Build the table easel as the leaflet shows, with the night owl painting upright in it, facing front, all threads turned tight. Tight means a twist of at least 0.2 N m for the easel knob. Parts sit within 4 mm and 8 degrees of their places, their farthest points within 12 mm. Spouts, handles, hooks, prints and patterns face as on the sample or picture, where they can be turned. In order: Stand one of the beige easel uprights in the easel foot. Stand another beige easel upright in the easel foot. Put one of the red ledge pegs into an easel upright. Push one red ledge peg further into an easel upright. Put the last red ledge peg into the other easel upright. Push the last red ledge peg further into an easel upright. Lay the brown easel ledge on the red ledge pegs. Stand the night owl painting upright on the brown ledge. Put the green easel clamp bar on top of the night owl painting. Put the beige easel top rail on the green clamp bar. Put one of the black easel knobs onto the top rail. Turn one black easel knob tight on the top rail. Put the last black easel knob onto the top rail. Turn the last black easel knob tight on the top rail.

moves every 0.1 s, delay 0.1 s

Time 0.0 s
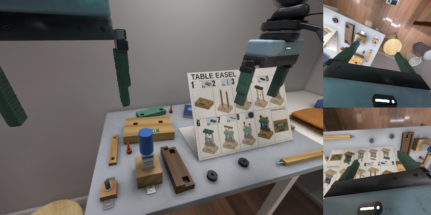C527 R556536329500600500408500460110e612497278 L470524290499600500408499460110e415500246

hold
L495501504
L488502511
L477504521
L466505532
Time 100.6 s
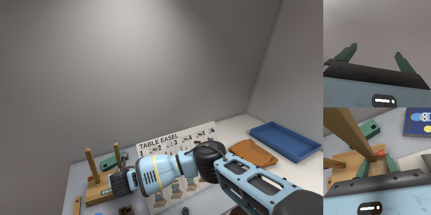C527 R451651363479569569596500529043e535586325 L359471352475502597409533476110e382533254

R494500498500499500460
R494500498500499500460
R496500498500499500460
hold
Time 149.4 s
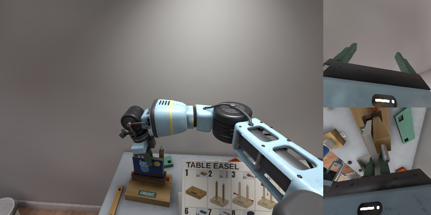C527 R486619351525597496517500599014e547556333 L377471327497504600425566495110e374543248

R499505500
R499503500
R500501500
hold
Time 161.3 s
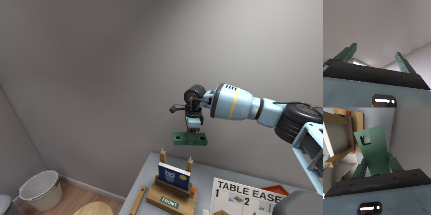C527 R529604374500600501505499600058e591552326 L377471327497504600425566495110e374543248

R500459500
R500474500
R500487501
hold
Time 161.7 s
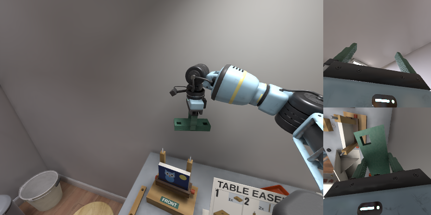C527 R529586374501600500505500600058e589545327 L377472327497504600425566495110e374543248

hold
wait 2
B500502499
B499506496
B498511493
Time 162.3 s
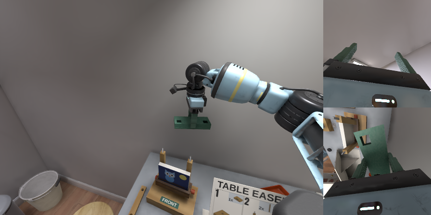C527 R529585374501600500505500600058e588545327 L377471327497504600425566495110e374543248

B498516491
B498520489
R498499499 B497523486
B496526484
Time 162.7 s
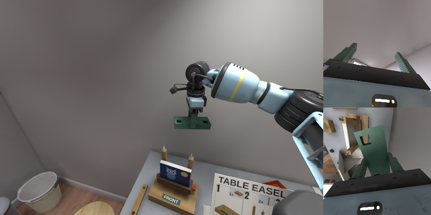C527 R529585374501600500505500600058e589545327 L377471327497504600425566495110e374543248

B496530483
B496533481
B496535479
B496536478
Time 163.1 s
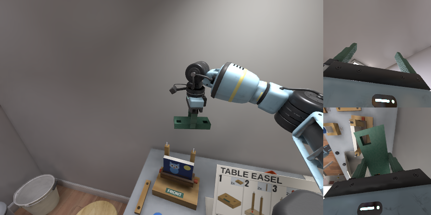C527 R529585374500600500505500600058e588545327 L377471327497504600425566495110e374543248

B496537478
B495538478
B495538478
B495538477
